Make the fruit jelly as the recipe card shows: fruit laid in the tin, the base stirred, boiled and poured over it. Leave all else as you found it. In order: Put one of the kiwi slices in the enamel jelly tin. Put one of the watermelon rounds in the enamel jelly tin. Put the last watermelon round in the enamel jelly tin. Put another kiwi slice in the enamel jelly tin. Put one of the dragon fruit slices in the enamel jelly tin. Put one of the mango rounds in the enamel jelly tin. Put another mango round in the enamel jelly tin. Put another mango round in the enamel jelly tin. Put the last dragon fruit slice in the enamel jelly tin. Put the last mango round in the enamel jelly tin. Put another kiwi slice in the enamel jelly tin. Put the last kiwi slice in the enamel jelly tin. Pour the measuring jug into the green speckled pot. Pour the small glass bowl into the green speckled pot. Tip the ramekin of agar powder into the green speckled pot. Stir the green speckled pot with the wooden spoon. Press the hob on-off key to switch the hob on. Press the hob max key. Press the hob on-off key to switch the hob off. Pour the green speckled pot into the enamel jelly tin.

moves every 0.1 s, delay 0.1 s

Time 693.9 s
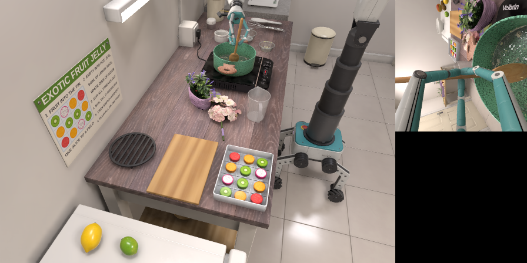C544 R545649552492540409554579530005t500494698i505501698m486508700e632621661

Rm515490494
hold
hold
hold
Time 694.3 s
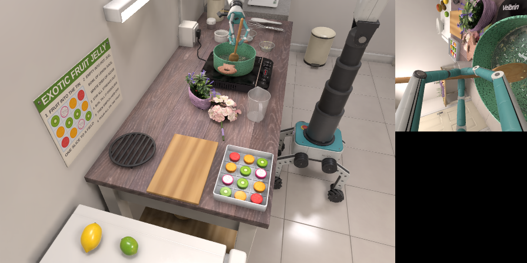C544 R545649552492540409554579530005t500494698i505501698m486508700e632621661

hold
hold
hold
hold
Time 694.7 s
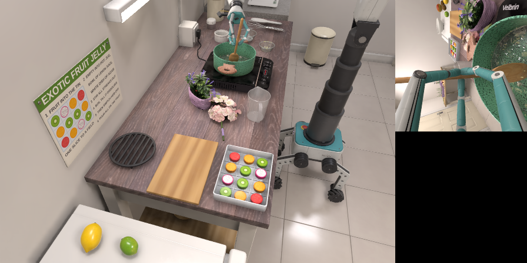C544 R545649552492540409554579530005t500494698i505501698m486508700e632621661

hold
hold
hold
hold
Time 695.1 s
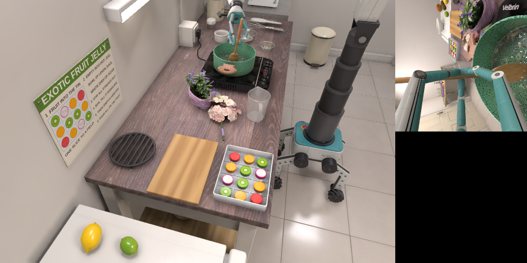C544 R545649552492540409554579530005t500494698i505501698m486508700e632621661

hold
hold
hold
hold
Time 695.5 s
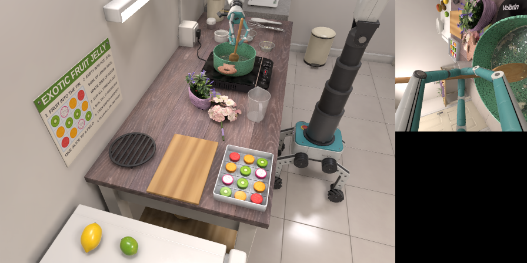C544 R545649552492540409554579530005t500494698i505501698m486508700e632621661

hold
hold
hold
hold
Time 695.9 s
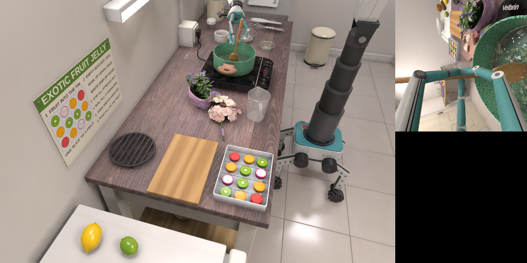C544 R545649552492540409554579530005t500494698i505501698m486508700e632621661

hold
hold
hold
hold
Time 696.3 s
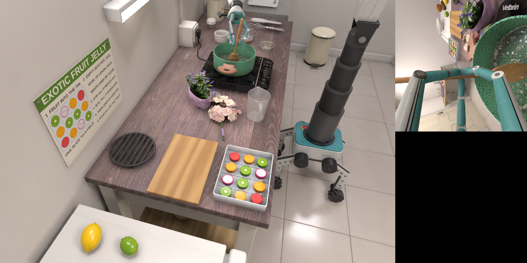C544 R545649552492540409554579530005t500494698i505501698m486508700e632621661

hold
hold
hold
hold
